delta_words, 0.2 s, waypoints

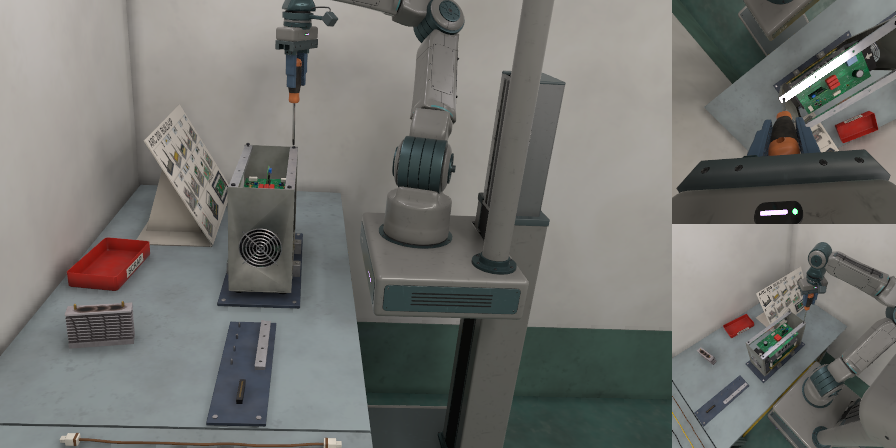R -79 231 1431, 0 100 0, -47 0 -88, 33. Base. Camera 639, 2 38 93, 100 -6 0

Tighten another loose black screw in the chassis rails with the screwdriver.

R down 4 close 10 B500500500
